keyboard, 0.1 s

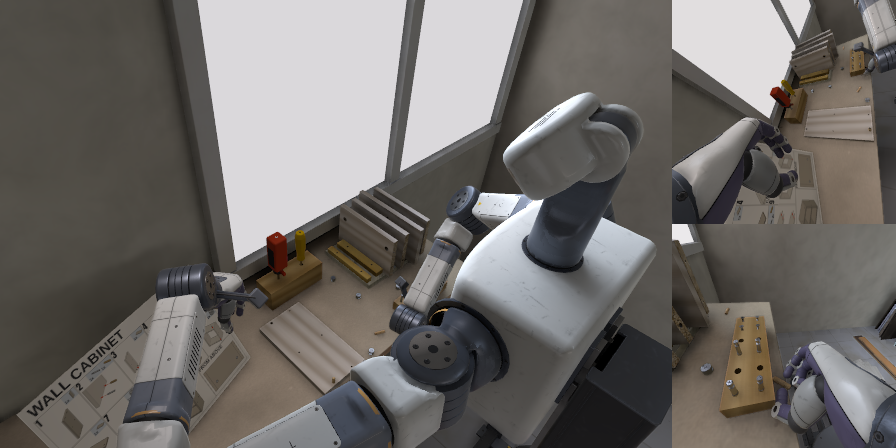R 274 1034 834, -14 85 51, 96 0 26, 7, tips 17 31 106, 18 63 108, 6 44 74, -10 40 66, -21 39 59. L -176 712 565, 0 100 0, -12 0 -99, 26, tips 15 -26 125, 24 -67 125, 6 -67 125, -10 -40 66, -21 -39 60. Base. Camera 1031, 2 64 77, 100 -4 0

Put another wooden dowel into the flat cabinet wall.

R> x1 L> x1
